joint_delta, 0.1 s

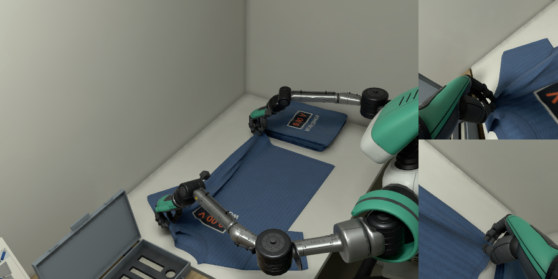R joints 103 45 -91 66 75 -54 27, 726 -303 68, -1 0 -100, 100 -1 -1, 2, tips 15 42 122, 19 59 125, 4 59 125, -12 53 122, -28 54 109. L joints 94 44 -75 66 66 -60 24, 729 300 71, 0 -1 -100, -100 0 0, 0, tips 19 -43 122, 25 -58 126, 3 -57 126, -12 -51 122, -27 -52 109. Torso joints 154. Base. Camera -78 1255 1255, 46 -68 -57, -84 -54 -4

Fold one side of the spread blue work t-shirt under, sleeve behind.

R522536510559497464516498t504531483i501479491m501489495r500500500l500500500 L514535512561503461518500t502467482i494522490m501512494r500500500l500500500 B500500500
